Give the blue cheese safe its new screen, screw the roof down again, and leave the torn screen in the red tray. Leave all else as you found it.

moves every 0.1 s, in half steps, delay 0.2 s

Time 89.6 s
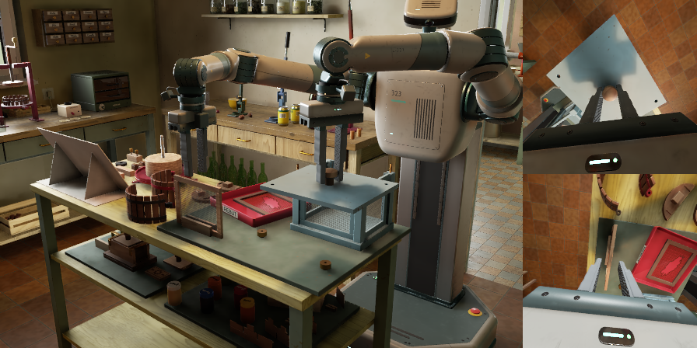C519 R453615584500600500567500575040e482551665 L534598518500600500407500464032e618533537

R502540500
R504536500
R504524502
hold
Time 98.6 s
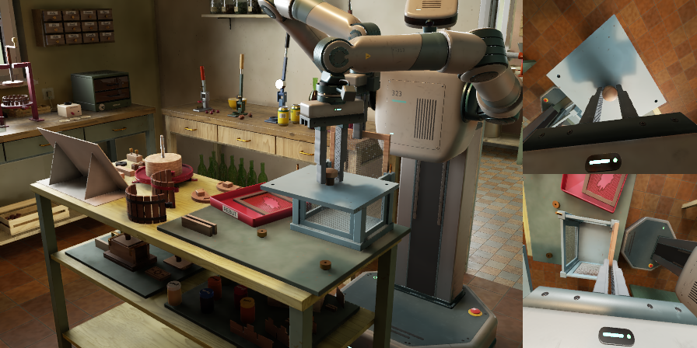C519 R565598597500600500564500577007e513502658 L534598518500600500407500464032e618533537

R502588504e491536459
R500580504e493534460
R502570504
R502550504
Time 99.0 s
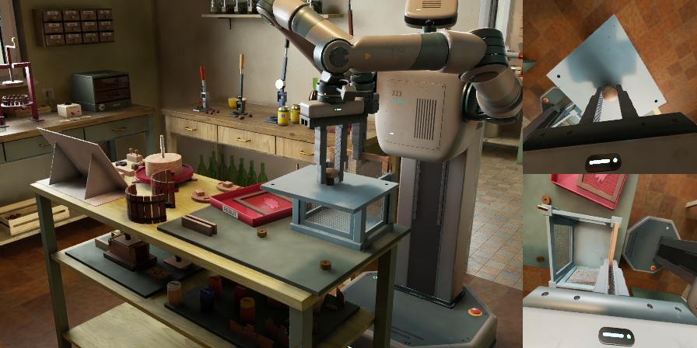C519 R565612597500600500564500577007e512507652 L534598518500600500407500464032e618533537

R502534502
R500518502
hold
hold
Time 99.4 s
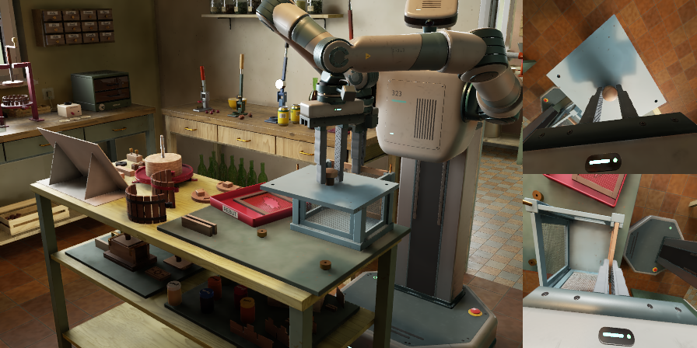C519 R565620597500600500564500577007e512510648 L534598518500600500407500464032e618533537

hold
R500502502500500500537
hold
hold
R502498502
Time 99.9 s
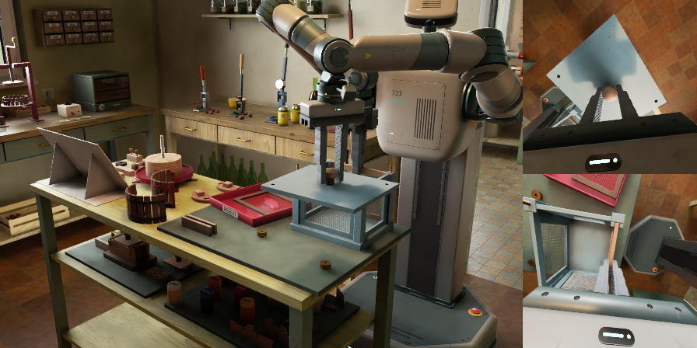C519 R565620597500600500564500577028e512511648 L534598518500600500407500464032e618533537

R502486502
R502464502
R502436502
R502408502e503468540
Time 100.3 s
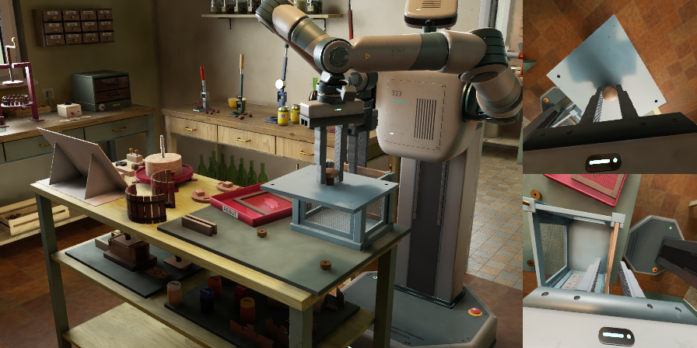C519 R565619597500600500564500577044e512510649 L534598518500600500407500464032e618533537

R491394513500496500500e496466556
R470394528500486500500e480474576
R444416553500474500500 L505496514
R419450573500464500500 L511496535
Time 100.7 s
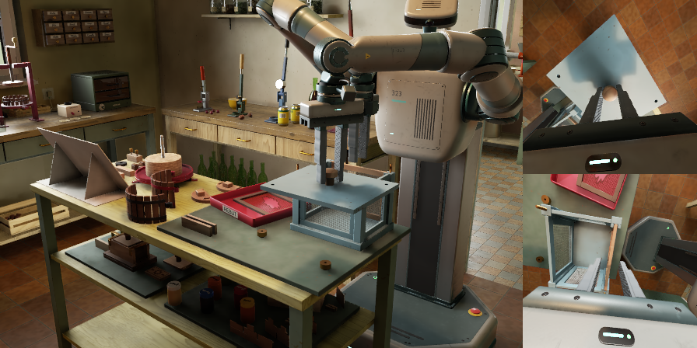C519 R564605597500600500563500577044e511504658 L534598517500600500407500464032e618533537

R404478586500456500500 L519496567
R399494592502454500500e419554617 L528496596e534468497
R397498592502452502500e427558622 L536496620e534460499
R397498592502452502500e436562625 L541496631e531460506
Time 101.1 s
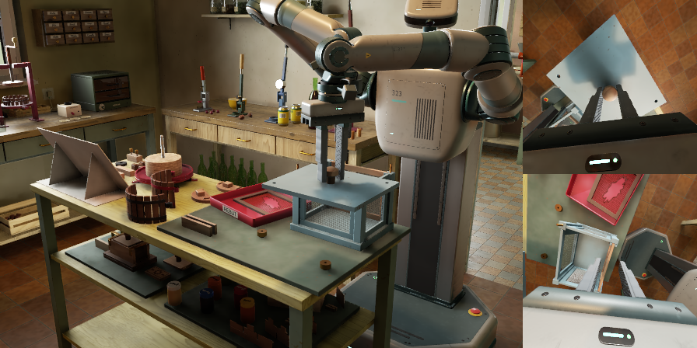C519 R551597609501600499546500589044e499510677 L536598524500600500407499463032e622530536

R396498584500450502500e443568619 L543496635e525462508
R399500570500450502500e452568606 L543496635e517464513
R405500548502452502500e464560579 L541496635e509464517
R411500519502452502500e474552548 L543498635e504464520
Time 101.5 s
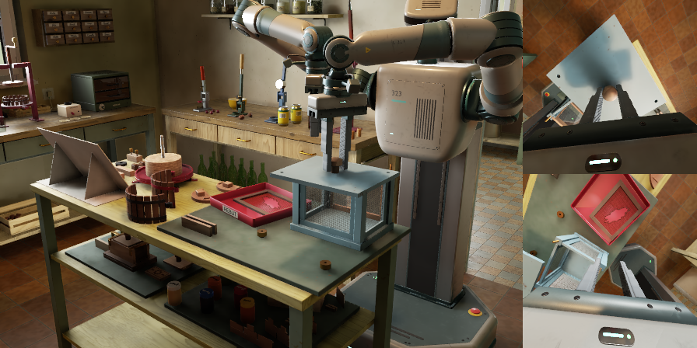C519 R534597623501600499520500598044e489520698 L542598545499600499407499463032e627522538

R419500486502452502500e481540510 L543498635e496466524
R426498452500452502500e486528473 L543498633e492466529
R438500421500452502500e491518439 L537502617e488472529
R446498396500454502500e497510410 L529512590e486484521
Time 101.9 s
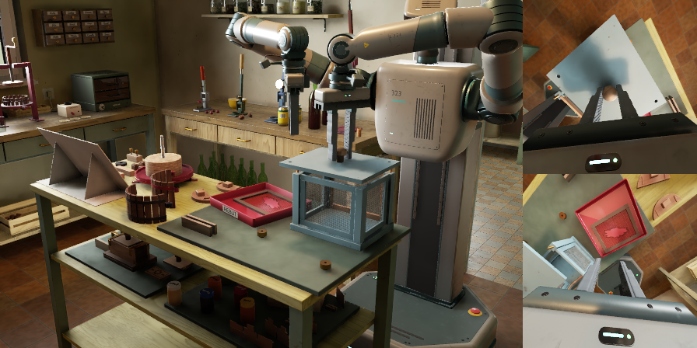C519 R519597626501600500492500600044e485527703 L548599567500600499407499463032e628516542

R452498377500454502500e501508392 L521520559e485496511
R455498367500456502500e507510381 L512524531e484506503
R459506365498456502500e510516379 L505522514e488510499
R461516369498454502500e513524383 L504518504
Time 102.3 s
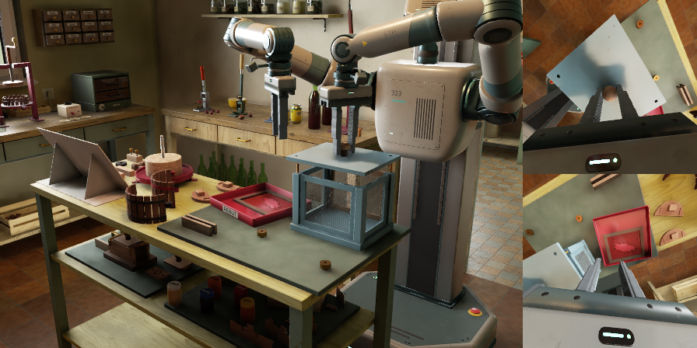C519 R509597609501600501466500594044e485529687 L552601581500600500407500464032e627513545

R464536380498454502500e511536391 L502510502
R470560396498452502500e508548401
R475588416498452502500e501560418
R483610435498454500500e495570436
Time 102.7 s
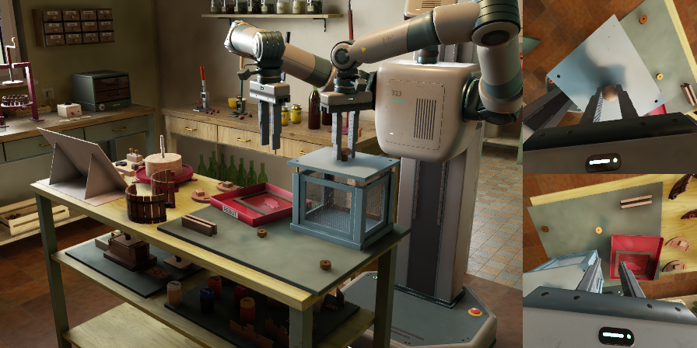C519 R502600588501600501443499582044e487534669 L553604582500600500407500464032e626514544

R488624453498454500500e492576448
R491632463496456500500e491580459
R493636468496456502500e493582460
R494634470498458502500e497582460
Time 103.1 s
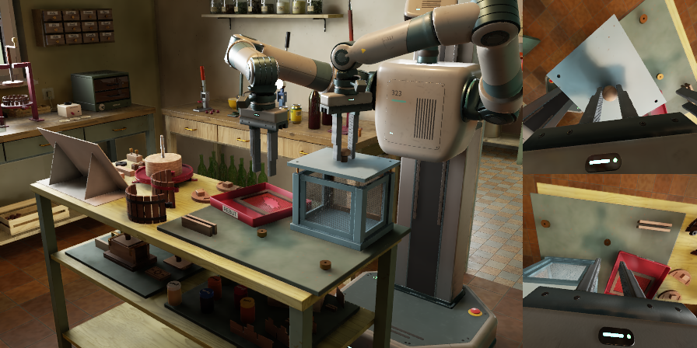C519 R499618577501600501423500564044e486545660 L553605582500600500407500464032e626514544

R496622476498464502500e499574464
R497598486498476500500
R500566494
R500534498
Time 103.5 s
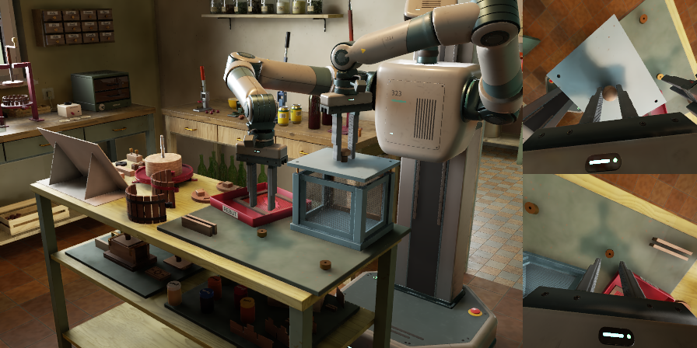C519 R497640573500600501411500545044e485557655 L553605582500600500407500464032e626514544

R502514500500498500500
hold
hold
hold
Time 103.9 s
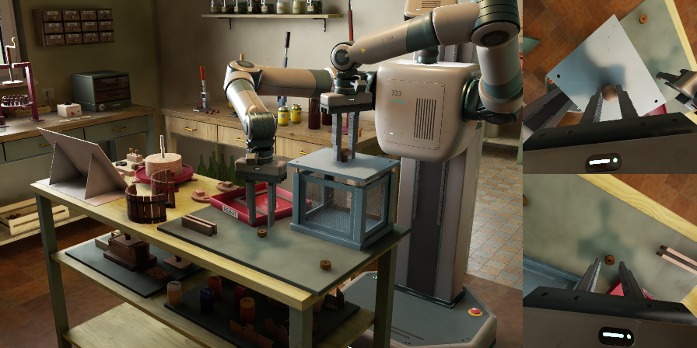C519 R497647572501600500409500542044e485560654 L553605582500600500407500464032e626514544

hold
hold
R502496500
L504498500
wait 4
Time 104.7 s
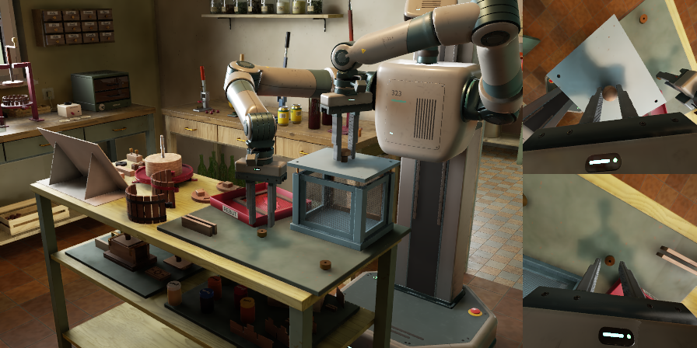C519 R497647572501600500409500542044e485560654 L553605582500600500407500464032e626514544

L502502500
L502510500
L502518502
L502520502
L502520502
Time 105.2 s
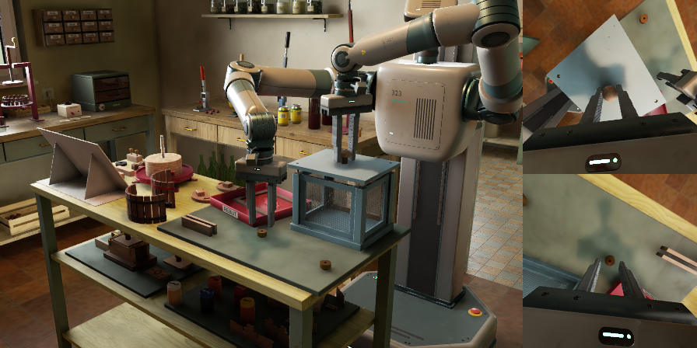C519 R497647572501600500409500542044e485560654 L553607582500600500407500464032e625515544

L502518502
hold
hold
hold
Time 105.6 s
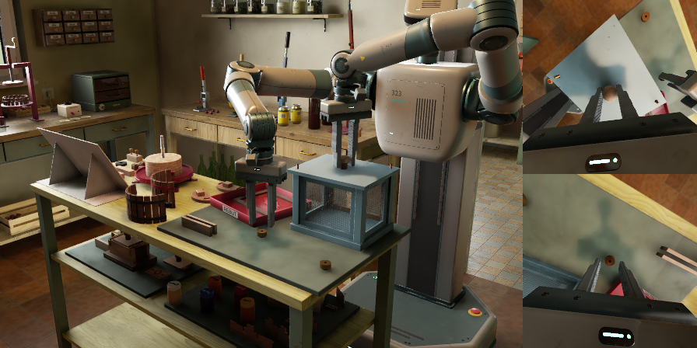C519 R497647572501600500409500542044e485560654 L553610582500600500407500463032e624517543

L502502500500500500517
hold
hold
hold
L504486502
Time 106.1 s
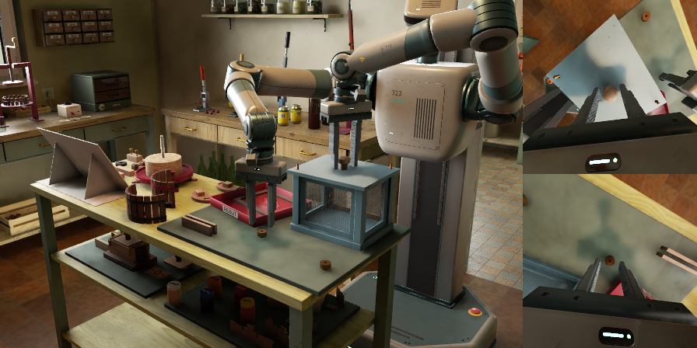C519 R497647572501600500409500542044e485560654 L553610582500600500407500464049e624517543

L504464502
L499442490
L492428473
L483434443
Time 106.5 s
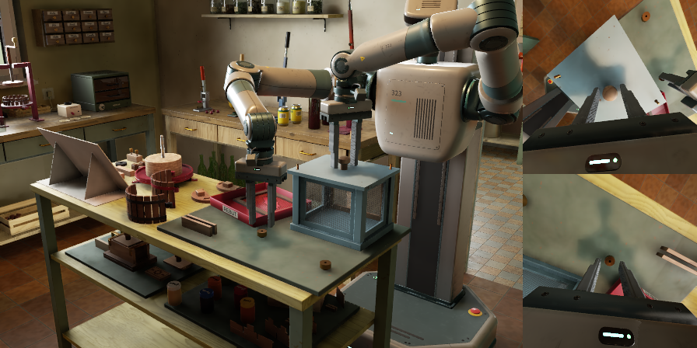C519 R497647572501600500409500542044e485560654 L553608582500600500407500464049e625515544

L473456410500498500500e511510485
R502498500 L467480386e502526480
L462494373
L462506371498498500500
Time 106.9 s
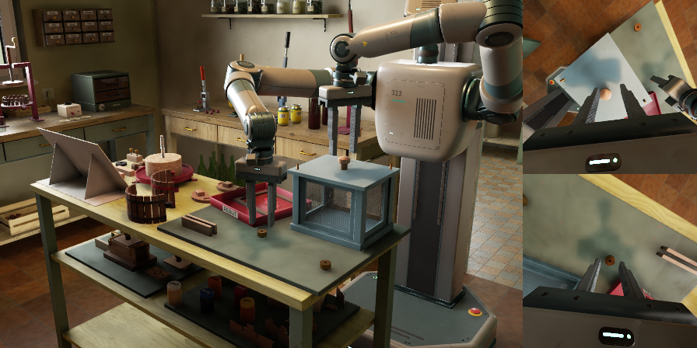C519 R497647572500600500409500542044e485560654 L549598572500600500407500463049e628516542

L462520373
L464542380498496500500
L467568392e470566478
L473592410e470570478
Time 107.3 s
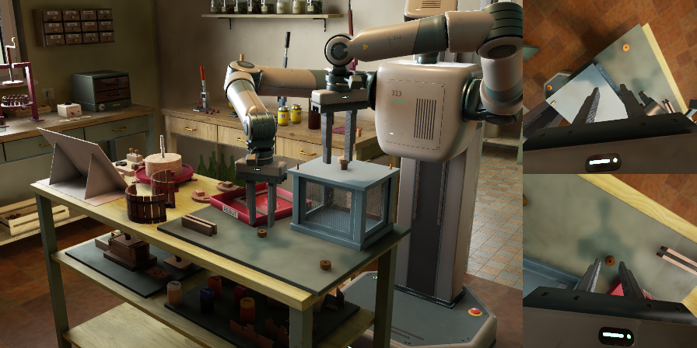C519 R497647572500600500409500542044e485560654 L543600551500600501407501462049e626524537

L478610427498498502500e470574478
L483622441e472580478
L486626447498498502500e472584480
L486626451498498500500e467586487
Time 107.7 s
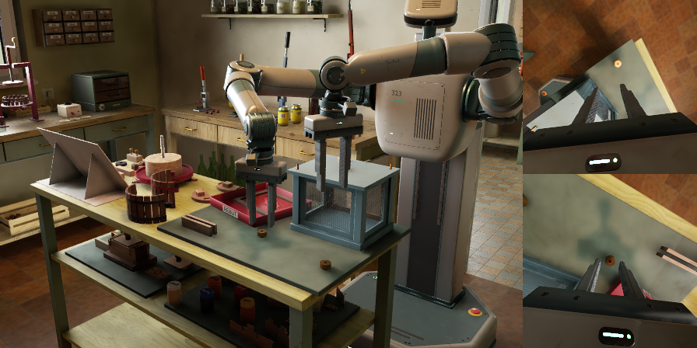C519 R497647572500600500409500542044e485560654 L538615536501600501408501461049e622535534

L486626453e469590488
L489614461498498502500e471578492
L494594472498498502500e479566494
L497562486
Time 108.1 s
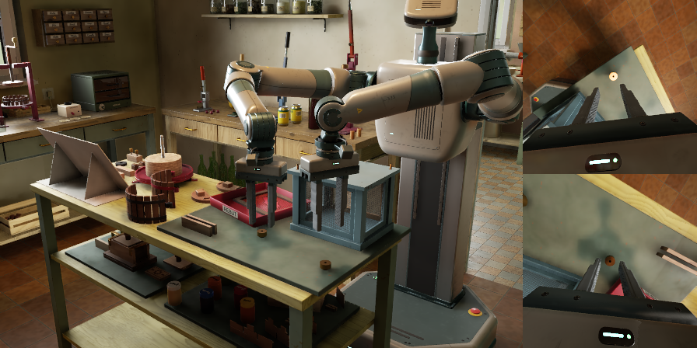C519 R497647572500600500409500542044e485560654 L535636527501600500408501460049e617549531

L500532496
hold
hold
hold
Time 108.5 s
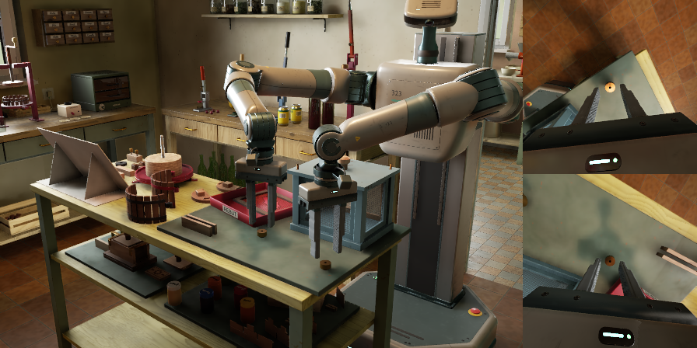C519 R497647572500600500409500542044e485560654 L534646524500600500409500459049e616554531

hold
R502514500 L500516502
R502530500 L500532502
R502542500 L500544502
R502544500 L500544500
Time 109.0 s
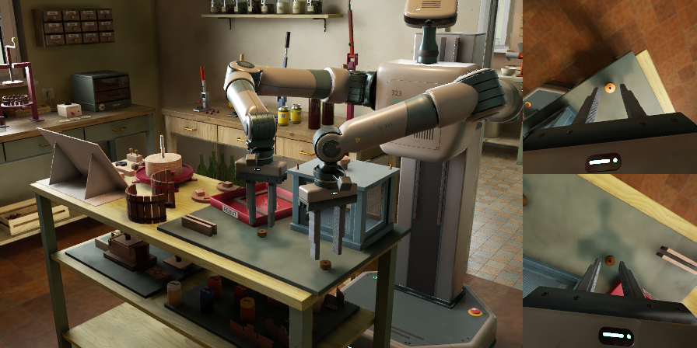C519 R497648572501600500409500542044e485561654 L534648525500600500409500459049e616555531

R502532502 L502530500
L502516502
hold
hold
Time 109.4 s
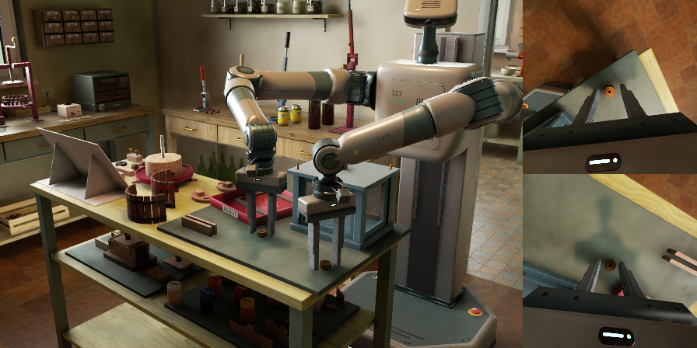C519 R497655572501600500409500542044e485564653 L534655525500600500409500459049e615559531

hold
hold
R502498502500500500476 L502498500500500500471
hold
hold
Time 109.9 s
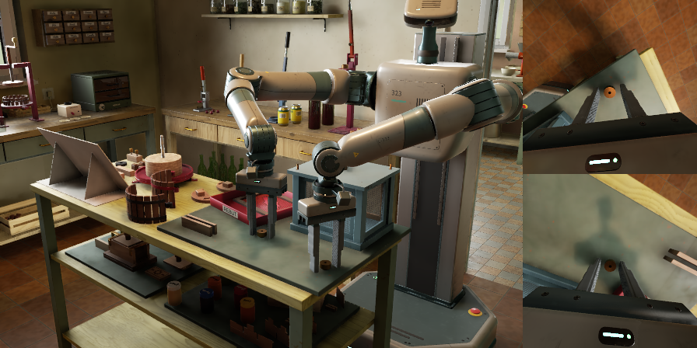C519 R497655572501600500409500542041e485565653 L534655525500600500409500459049e615559531

hold
hold
L502498502500500500493
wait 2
R502476500 L504474504
R506450502500498502500 L507446508e504468504
R514414505498490502500 L517410517e518444501
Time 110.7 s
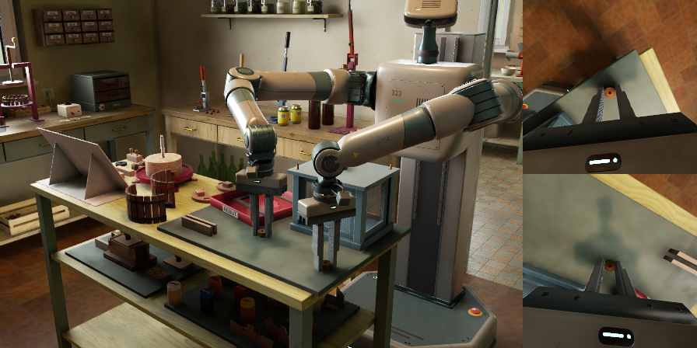C519 R497655572501600500409500542025e485564653 L534655525500600500409500459026e615559531

R525388510500482500500 L530386530e530426500
R531372512500478500500 L537370539e540416501
R533366511500474500500 L542366543e542416503
R535364513500474500500 L544366545e543418507
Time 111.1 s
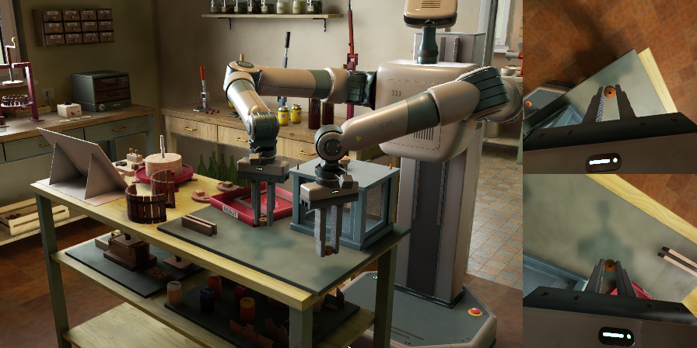C519 R499641573500600500407500536025e485556656 L537641528500600499409499459026e620547530

R535364513500474500500 L544366545e543420511
R539366515502474500500 L548370550
R545372516502472500500e520436504 L555376556
R562388523502470500500e520440504 L568394569
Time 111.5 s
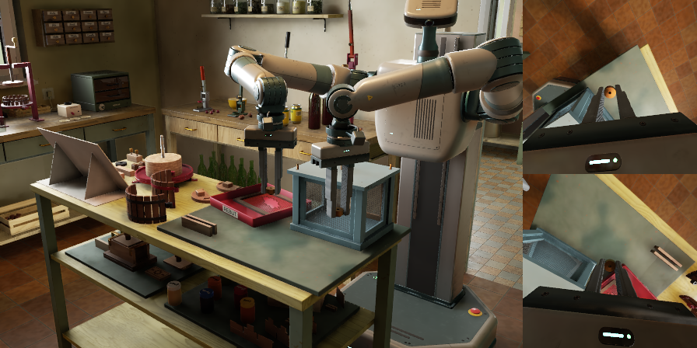C519 R505619574500600499402500522025e487544658 L544619535500600499409499459026e629532532

R576410528500470500500 L579416582
R579442530500476500500 L590444593
R568470527500482500500 L596468603e563454505
R544490519 L601486604e561458507
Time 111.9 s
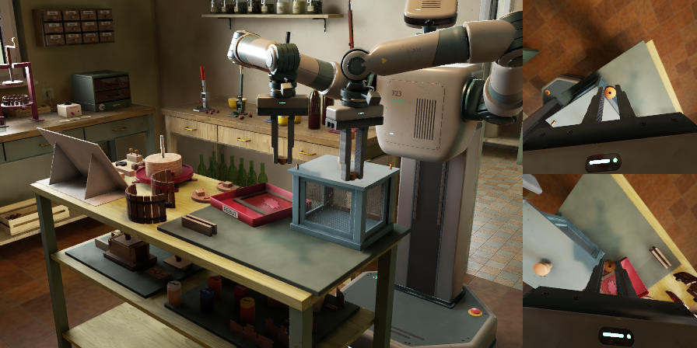C519 R515602578500600500400500505025e490535660 L554603546499600499409499459026e640521533

L601494606
L603498606
L599498605
R502498502 L585500590
